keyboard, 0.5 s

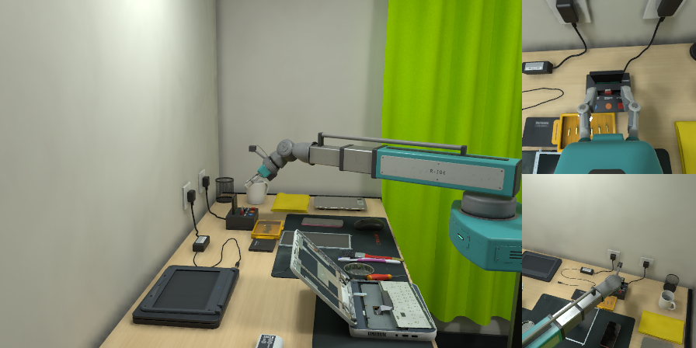R -47 444 1774, -75 66 9, 12 0 99, 34. Camera 602, 0 22 97, 100 0 0

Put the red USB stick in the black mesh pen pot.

> f51
